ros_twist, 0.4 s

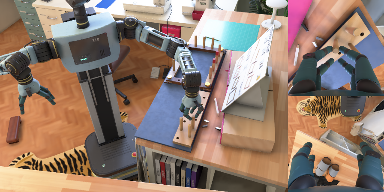R 401 -301 1218, 0 0 -100, 0 100 0, 112, tips 19 -66 131, 19 66 131, -19 66 131, -19 -66 131. L 573 349 1028, 0 0 -100, 4 -100 0, 13, tips 18 14 131, 19 -15 131, -19 -12 132, -19 13 131. Base. Camera 1402 -99 2049, -70 19 -69, 34 94 -9

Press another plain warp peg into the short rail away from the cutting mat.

right_twist: {linear: {x: 0.000, y: 0.000, z: 0.000}, angular: {x: 0.00, y: 0.00, z: 0.00}}
right_gripper: {position: 0.112}
right_thumb: {thumb_x: 0.000, thumb_y: 0.000, thumb_z: 0.000}
right_index: {index_x: 0.000, index_y: 0.000, index_z: 0.000}
right_middle: {middle_x: 0.000, middle_y: 0.000, middle_z: 0.000}
right_ring: {ring_x: 0.000, ring_y: 0.000, ring_z: 0.000}
left_twist: {linear: {x: -0.008, y: 0.006, z: 0.058}, angular: {x: 0.00, y: 0.00, z: 0.00}}
left_gripper: {position: 0.000}
left_thumb: {thumb_x: 0.000, thumb_y: -0.057, thumb_z: -0.034}
left_index: {index_x: 0.000, index_y: 0.087, index_z: -0.061}
left_middle: {middle_x: 0.000, middle_y: 0.088, middle_z: -0.064}
left_ring: {ring_x: 0.000, ring_y: -0.087, ring_z: -0.061}
cmd_vel: {linear: {x: 0.000, y: 0.000}, angular: {z: 0.000}}
